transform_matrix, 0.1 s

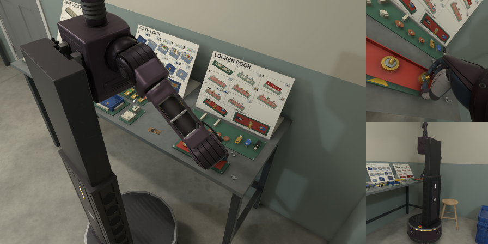R 336 -275 824, 0 0 -100, 100 -6 0, 13, tips 13 21 90, 14 57 92, 6 36 58, -8 35 52, -18 33 47. Base. Camera -312 -772 1803, 49 54 -68, 74 -67 0
matrix: 0.057 0.998 0.001 0.336 0.998 -0.057 0.003 -0.275 0.003 0.001 -1.000 0.824; gripper: 0.013; thumb: 0.013 0.021 0.090; index: 0.014 0.057 0.092; middle: 0.006 0.036 0.058; ring: -0.008 0.035 0.052; little: -0.018 0.033 0.047
base: 0.000 0.000 0.000

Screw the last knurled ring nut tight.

matrix: 0.034 0.999 0.002 0.336 0.999 -0.034 0.004 -0.275 0.004 0.002 -1.000 0.823; gripper: 0.000; thumb: 0.014 0.025 0.089; index: 0.015 0.053 0.090; middle: 0.006 0.036 0.059
